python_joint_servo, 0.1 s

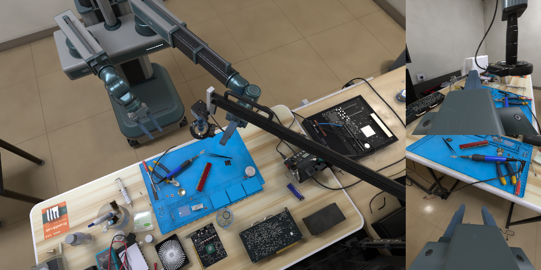R joints -14 4 12 7 -45 -9, 610 -4 17, 66 26 -71, 36 -93 -1, 40. L joints 19 124 160 99 -72 -93, 840 202 221, 59 -79 15, -80 -60 0, 0. Torso joints 447. Camera 1109 24 981, -38 15 -91, 40 91 -2
right.servo_j([-0.253, 0.004, 0.012, 0.122, -0.792, -0.164])
right.gripper.move(0.040)
left.servo_j([0.328, 0.124, 0.160, 1.733, -1.260, -1.620])
left.gripper.move(0.000)
torso.move(0.447)

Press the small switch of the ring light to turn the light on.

left.servo_j([0.325, 0.123, 0.158, 1.739, -1.258, -1.624])
